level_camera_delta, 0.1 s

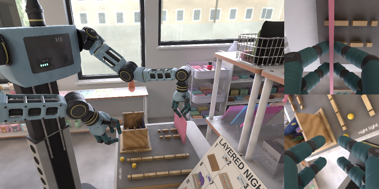R -121 426 594, 40 81 42, -32 56 -77, 16, tips 19 -16 131, 19 16 131, -19 16 131, -19 -16 131. L 195 481 853, 0 100 0, -100 0 -10, 0, tips 19 7 130, 19 -8 130, -19 -8 131, -19 8 130. Base. Camera 637, -1 39 92, 100 2 0

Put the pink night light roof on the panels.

R500500500500500500501t500500500i500499500m500500500r500500500 L500490500500500500500t500475484i500535473m500537471r500464473 B500500500
